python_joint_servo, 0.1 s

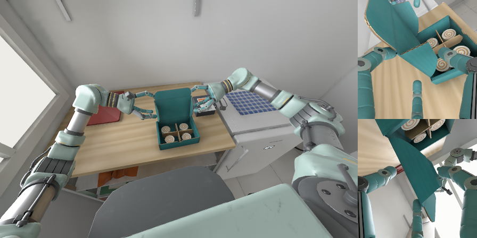R joints 63 59 -61 90 -68 77 58, 513 -206 1015, 6 89 -45, -47 42 78, 76, tips 0 -46 147, 40 23 147, -40 23 146. L joints 52 22 -35 91 124 -94 73, 525 -11 1015, -6 -89 -46, -100 6 0, 76, tips 0 46 147, 40 -23 147, -40 -23 146. Torso joints 366. Base. Head -15 48. Camera 102 -22 1398, 64 -17 -75, -26 -97 0
right.servo_j([1.092, 1.028, -1.057, 1.576, -1.194, 1.349, 1.020])
right.gripper.move(0.076)
right.move_thumb(0.000, -0.046, 0.147)
right.move_index(0.040, 0.023, 0.147)
right.move_middle(-0.040, 0.023, 0.146)
left.servo_j([0.905, 0.381, -0.603, 1.587, 2.172, -1.644, 1.273])
left.gripper.move(0.076)
left.move_thumb(0.000, 0.046, 0.147)
left.move_index(0.040, -0.023, 0.147)
left.move_middle(-0.040, -0.023, 0.146)
torso.move(0.366)
base.move(0.000, 0.000, 0.000)
head.move(-0.261, 0.838)

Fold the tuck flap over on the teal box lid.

right.servo_j([1.092, 1.034, -1.056, 1.569, -1.191, 1.361, 1.008])
right.move_thumb(0.000, -0.047, 0.146)
right.move_index(0.041, 0.023, 0.146)
right.move_middle(-0.039, 0.023, 0.147)
left.servo_j([0.902, 0.392, -0.600, 1.594, 2.181, -1.646, 1.272])
left.gripper.move(0.077)
left.move_thumb(0.000, 0.047, 0.146)
